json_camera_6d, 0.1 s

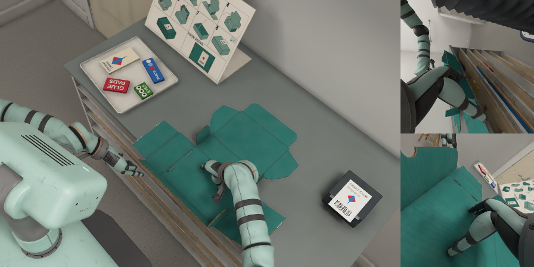R 34 143 1210, -5 52 85, -58 -71 40, 62, tips 13 -12 103, 13 89 104, 5 37 63. L -216 98 1199, 37 10 92, -72 -59 36, 59, tips 13 10 103, 13 -87 105, 5 -37 63. Base. Camera 1110, 4 -53 -85
{"right": {"position": [0.034, 0.143, 1.210], "rotation": [-0.816, 0.469, -0.338, -0.576, -0.712, 0.403], "gripper": 0.062, "thumb": [0.013, -0.012, 0.103], "index": [0.013, 0.089, 0.104], "middle": [0.005, 0.037, 0.063]}, "left": {"position": [-0.216, 0.098, 1.199], "rotation": [-0.585, 0.797, 0.149, -0.721, -0.595, 0.356], "gripper": 0.059, "thumb": [0.013, 0.010, 0.103], "index": [0.013, -0.087, 0.105], "middle": [0.005, -0.037, 0.063]}, "base": [0.000, 0.000, 0.000]}

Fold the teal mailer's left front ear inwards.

{"right": {"position": [0.035, 0.148, 1.216], "rotation": [-0.817, 0.470, -0.335, -0.575, -0.712, 0.403], "gripper": 0.060, "thumb": [0.013, -0.011, 0.104], "index": [0.013, 0.089, 0.104], "middle": [0.005, 0.037, 0.063]}, "left": {"position": [-0.215, 0.105, 1.212], "rotation": [-0.583, 0.794, 0.172, -0.717, -0.603, 0.351], "gripper": 0.060, "thumb": [0.013, 0.010, 0.103], "index": [0.013, -0.089, 0.104], "middle": [0.005, -0.037, 0.063]}, "base": [0.000, 0.000, 0.000]}
